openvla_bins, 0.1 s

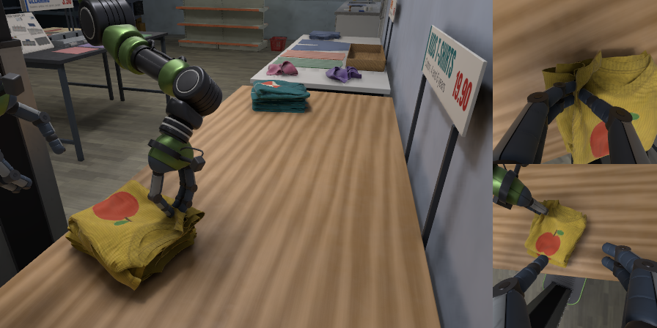R -326 -2 572, 42 78 46, -16 56 -81, 80, tips 0 -49 146, 12 48 146, -12 48 147. L -143 88 734, 0 93 37, -70 26 -66, 1, tips 0 13 146, 12 -5 148, -12 -5 147. Base. Camera 504, 0 -89 -45

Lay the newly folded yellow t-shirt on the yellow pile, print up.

128 128 128 128 128 128 163 128 128 128 128 128 128 128 128 128 128 124 129 126 126 129 0 128 128 128 128 128 128 128 128 128 128 128 128
